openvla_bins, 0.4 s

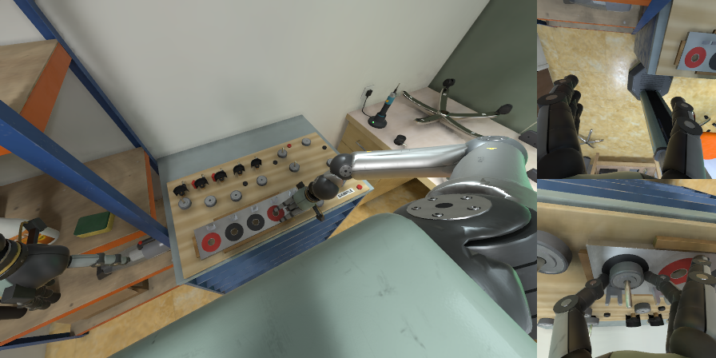R 113 100 743, -24 33 91, -80 47 -38, 48, tips 0 -33 145, 23 92 138, 0 32 147, -23 92 138. L -410 216 398, 0 59 81, 90 -35 25, 126, tips 0 76 145, 23 -74 147, 0 -74 147, -23 -74 147. Base. Camera 1555, 0 -58 -81

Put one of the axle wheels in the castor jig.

134 118 117 128 124 122 136 128 120 128 128 134 123 128 137 128 128 134 123 128 128 128 128 128 128 255 128 128 128 128 128 128 128 128 128 128 128 128 128 128 128
